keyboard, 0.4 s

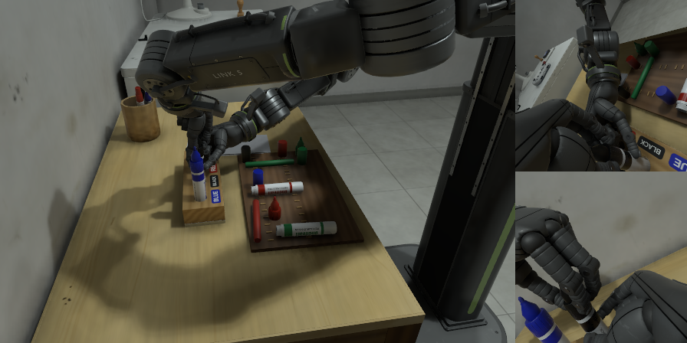R -113 367 602, -21 33 -92, -97 -1 23, 7, tips 13 26 104, 13 53 105, 5 37 53, -9 36 47, -18 35 43. L -113 326 597, -16 99 4, -25 0 -97, 14, tips 13 -25 105, 20 -52 105, 6 -52 105, -8 -33 49, -18 -33 44. Base. Camera 1195, -1 54 84, 100 1 0

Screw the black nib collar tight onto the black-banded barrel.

R> x7 L> i1 e10 j1 x14 ring 0 -1 -2 little 0 -1 -1
